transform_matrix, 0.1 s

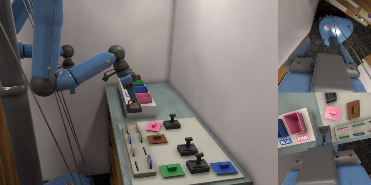R 375 -207 147, 32 -10 -94, -31 -95 0, 11. L 165 209 64, 0 0 -100, 0 -100 0, 94. Base. Camera -62 -1143 617, 41 82 -40, 90 -44 2
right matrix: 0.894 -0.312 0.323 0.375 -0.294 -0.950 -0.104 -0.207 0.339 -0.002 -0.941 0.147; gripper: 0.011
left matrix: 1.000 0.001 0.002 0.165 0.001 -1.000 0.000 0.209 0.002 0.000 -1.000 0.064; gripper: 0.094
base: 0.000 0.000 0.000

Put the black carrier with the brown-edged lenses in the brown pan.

right matrix: 0.897 -0.302 0.324 0.400 -0.285 -0.953 -0.101 -0.155 0.339 -0.002 -0.941 0.187; gripper: 0.000
